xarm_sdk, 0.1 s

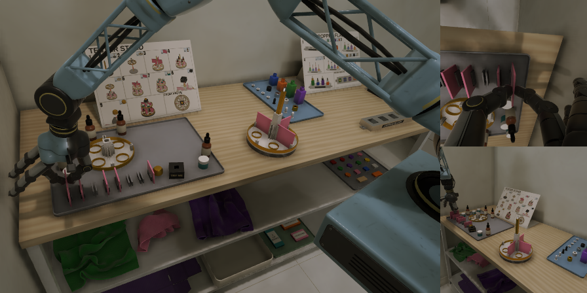R 742 518 78, 18 11 -98, 17 98 14, 0, tips 0 -13 176, 30 117 163, 0 9 178, -30 117 163. Camera 40 601 684, 60 -53 -60, -60 -79 10
arm.set_servo_cartesian([742.5, 517.6, 78.4, 171.8, 9.0, 168.7])
arm.set_gripper_position(0)
arm.move_thumb(0.0, -12.6, 175.8)
arm.move_index(30.3, 117.5, 162.8)
arm.move_middle(0.0, 9.1, 177.9)
arm.move_ring(-30.3, 117.4, 163.0)

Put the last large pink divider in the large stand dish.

arm.set_servo_cartesian([741.9, 517.2, 87.1, 171.8, 9.0, 168.7])
arm.move_thumb(0.0, -1.7, 171.1)
arm.move_index(30.3, 109.5, 168.8)
arm.move_middle(0.0, -7.9, 170.4)
arm.move_ring(-30.3, 109.4, 169.0)
